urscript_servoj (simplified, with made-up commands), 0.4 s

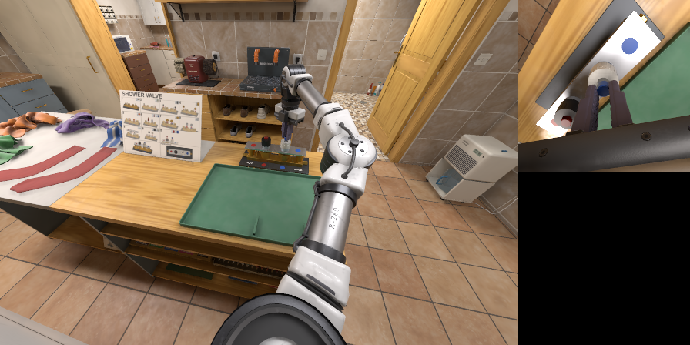R joints 20 105 -87 50 -81 102 64, 898 69 1014, 1 0 -100, -54 -84 0, 15. Torso joints 582. Base. Camera 251 21 1381, 72 19 -67, 25 -97 0
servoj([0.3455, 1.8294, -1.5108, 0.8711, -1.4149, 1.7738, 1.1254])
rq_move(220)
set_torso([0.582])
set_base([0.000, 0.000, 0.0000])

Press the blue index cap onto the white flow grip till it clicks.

servoj([0.3471, 1.8242, -1.5130, 0.8778, -1.4165, 1.7670, 1.1300])
rq_move(255)
set_base([0.000, 0.000, 0.0001])
